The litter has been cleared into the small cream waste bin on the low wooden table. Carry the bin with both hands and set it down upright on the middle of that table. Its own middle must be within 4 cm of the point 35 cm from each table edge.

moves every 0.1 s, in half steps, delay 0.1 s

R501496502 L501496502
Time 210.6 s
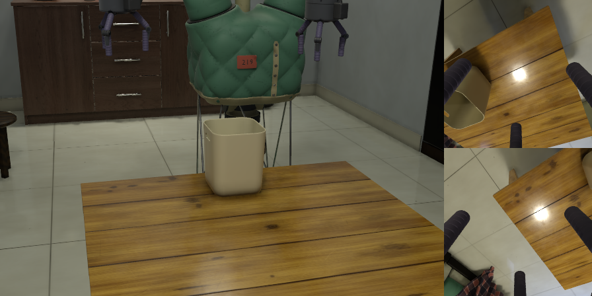C519 R443550569500600500596500527102e444443644 L561556595500600500596500527102e581444664

hold
R501494502
Re502510499 Le500510500
Re502516504 Le500514504
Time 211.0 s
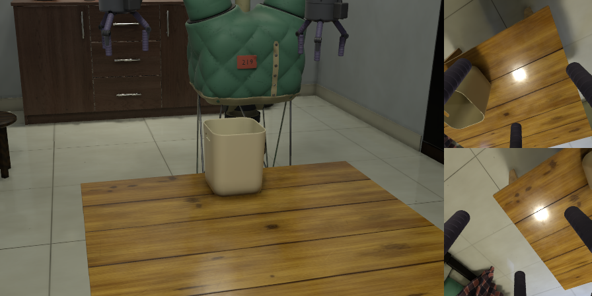C519 R443550569500600500596500527102e444443644 L561556595500600500596500527102e581444664

Re502522506 L502496504e499518509
Re503524507 Le500522511
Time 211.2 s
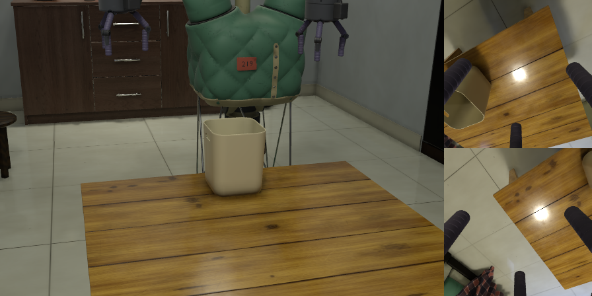C519 R443550569500600500596500527102e444445645 L561556595500600500596500527102e581445665

Re504526509 Le498524512
Re504530509 Le498528512
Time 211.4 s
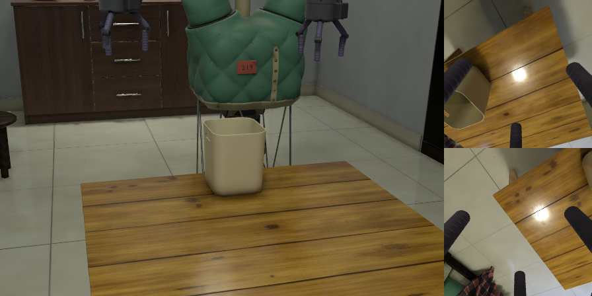C519 R443550569500600500596500527102e444446646 L561556595500600500596500527102e581447666

Re505534511 Le499530513
Re505538511 Le499534513
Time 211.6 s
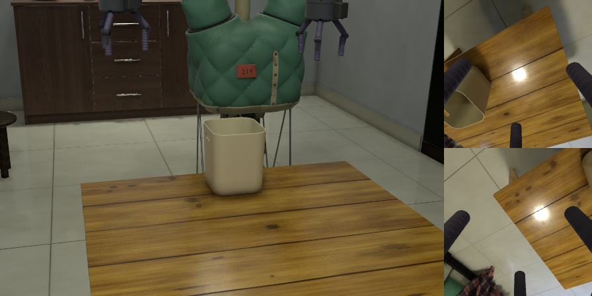C519 R443550569500600500596500527102e444449647 L561556595500600500596500527102e581449668

Re505540513 Le500536515
Re505542513 Le498538516
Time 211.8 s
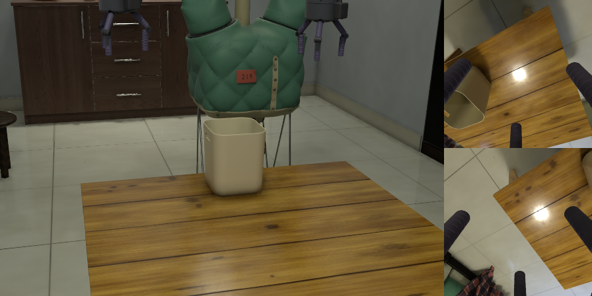C519 R443550569500600500596500527102e445451649 L561556595500600500596500527102e581451669

Re505540511 Le499538513
Re505540511 Le499538513
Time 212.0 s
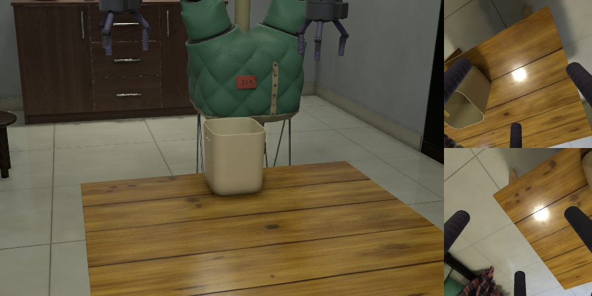C519 R443550569500600500596500527102e445454650 L561555595500600500596500527102e581454671

Re504542509 Le499540513
Re506546508 Le499542513
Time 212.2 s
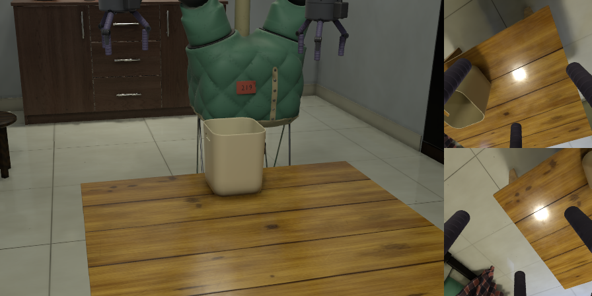C519 R443550569500600500596500527102e445457651 L561555595500600500596500527102e581457672

Re506548508 Le499544513
Re506544508 Le498540512
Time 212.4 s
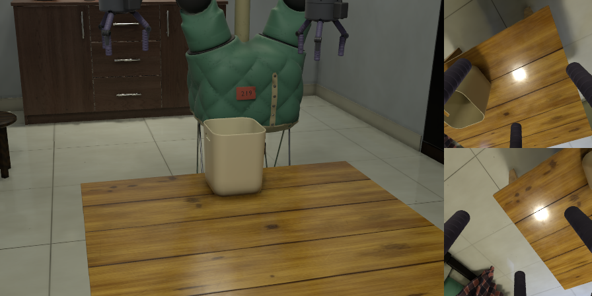C519 R443550569500600500596500527102e446461652 L561556595500600500596500527102e581460674

Re505540507 Le498536510
R501496502e503534503 L501498502e498530505
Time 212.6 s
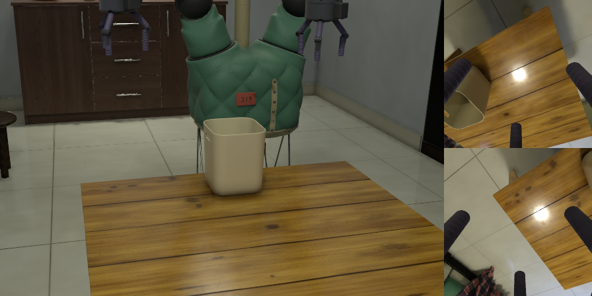C519 R443550569500600500596500527102e446464653 L561555595500600500596500527102e581463675

Re503528501 Le499526503
hold
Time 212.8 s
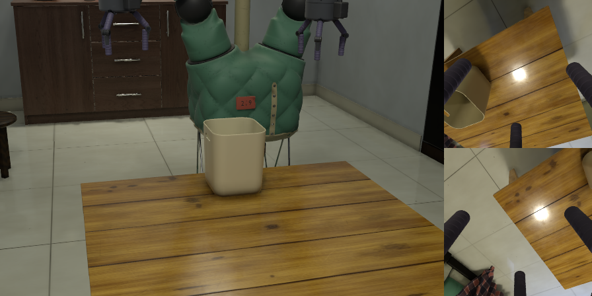C519 R443550569500600500596500527102e446466654 L561555595500600500596500527102e581465676

Re502518499 Le497518499
R502498504
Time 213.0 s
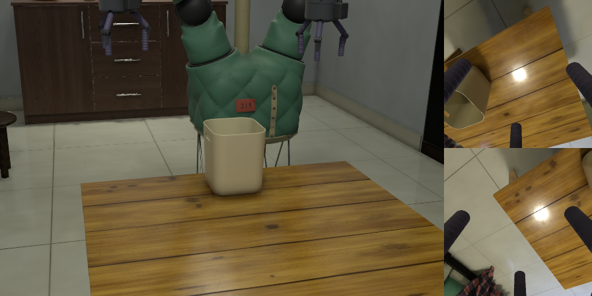C519 R443550569500600500596500527102e446467654 L561556595500600500596500527102e581466676

hold
hold
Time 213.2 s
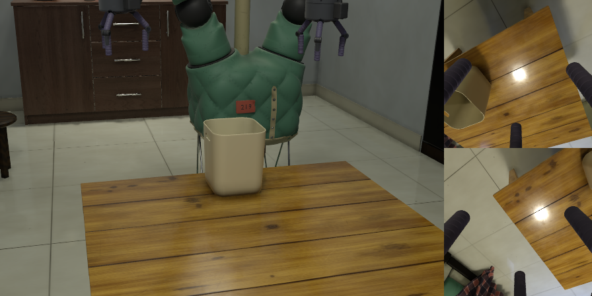C519 R443550569500600500596500527102e446468654 L561556595500600500596500527102e581466676

hold
R507500501497500499493 L496502500497504497493
R515506500493500499486 L488506496493508494486
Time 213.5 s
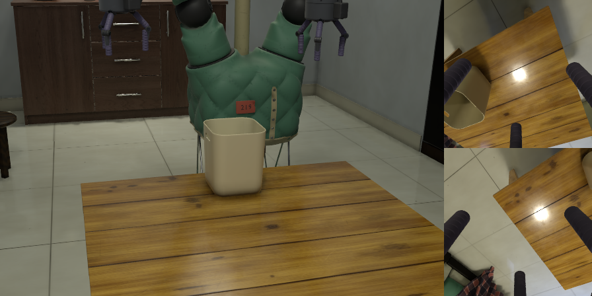C519 R443550569500600500596500527102e446468654 L561556595500600500596500527102e581466676

R532514498488500496500 L475512493486518488500
R544522497480500493479 L465516489480524484479
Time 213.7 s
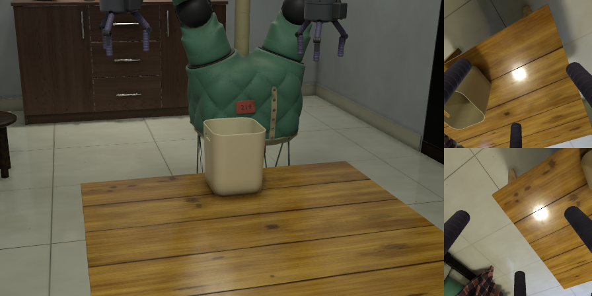C519 R444551569501600498596500527102e447467655 L560556595502600498597498524101e579466676

R554526495475502493500 L457522485476530480500
R559528495473502492489 L452524483473534477490
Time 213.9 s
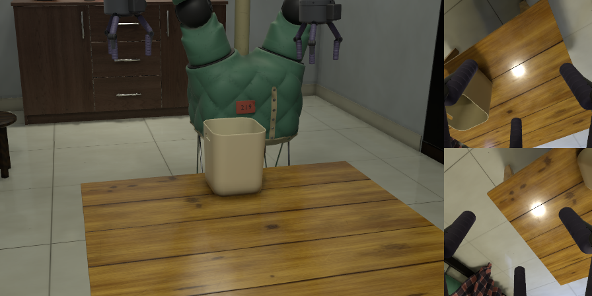C519 R448553568503600493596499527081e447465657 L557558594506600493598495518081e577466677

R563530495472502490500 L449524482472536475500
R563530495472500490492 L447524481472536475493
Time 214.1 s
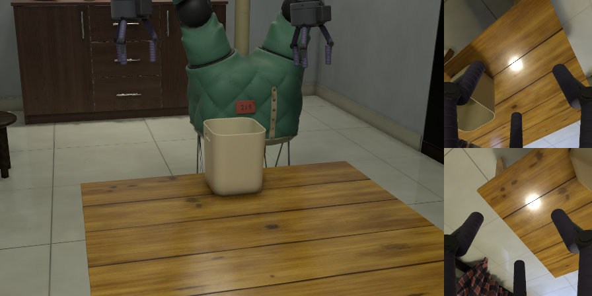C519 R452555567504599485596500526074e447464659 L553560592512598485599489509074e574465677

R563532495472500490500 L447524481472536475500
R562530493472500490493 L447524481473536477492
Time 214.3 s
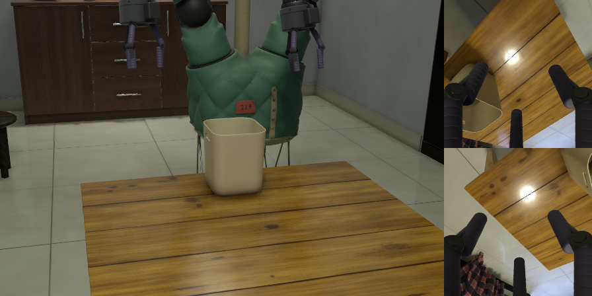C519 R457558567507597478596499526067e448463661 L549562590517595476598482500068e570465677

R562530493472502490500 L447524481473536477500
R564530493472502490495 L447524481472536475495
